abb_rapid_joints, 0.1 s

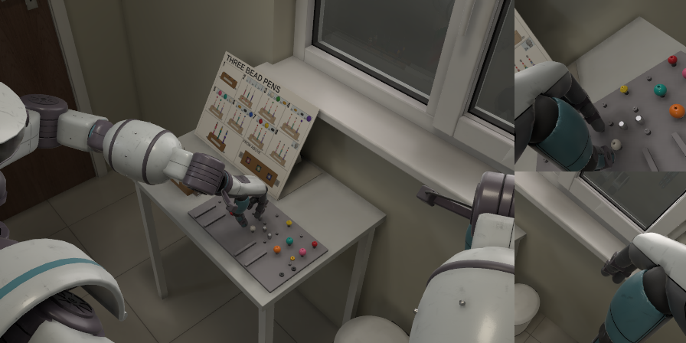R joints 63 103 -20 109 95 -64 16, 594 -582 1175, -1 0 -100, 100 0 -1, 119, tips 21 -14 152, 30 130 154, 6 130 155. L joints 94 34 -86 109 29 -73 73, 719 -8 784, 4 0 -100, -99 15 -4, 12, tips 22 -36 153, 23 -81 155, 9 -54 93. Torso joints 416. Base. Camera -17 -640 1823, 57 47 -67, 64 -77 0
T_ROB_R: MoveAbsJ [62.7,102.8,-20.0,109.4,95.4,-64.4,16.2], vmax, fine, tool0;
T_ROB_R: g_MoveTo 119.0;
T_ROB_R: Set_thumb [21.3,-13.6,151.9];
T_ROB_R: Set_index [30.0,129.6,153.6];
T_ROB_R: Set_middle [5.7,130.3,154.5];
T_ROB_L: MoveAbsJ [93.5,33.8,-86.4,108.9,29.3,-72.8,73.0], vmax, fine, tool0;
T_ROB_L: g_MoveTo 11.6;
T_ROB_L: Set_thumb [21.5,-35.5,153.5];
T_ROB_L: Set_index [23.4,-80.8,155.1];
T_ROB_L: Set_middle [8.9,-54.3,93.1];
Set_torso [416.5];
Set_base [0.0,0.0,0.0];

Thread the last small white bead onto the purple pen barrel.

T_ROB_L: MoveAbsJ [92.3,32.9,-86.7,107.7,27.9,-72.2,73.3], vmax, fine, tool0;
T_ROB_L: g_MoveTo 11.9;
T_ROB_L: Set_thumb [21.3,-35.2,153.9];
T_ROB_L: Set_index [23.4,-80.6,155.1];
T_ROB_L: Set_middle [8.8,-54.3,93.3];
Set_base [-0.1,0.0,0.0];
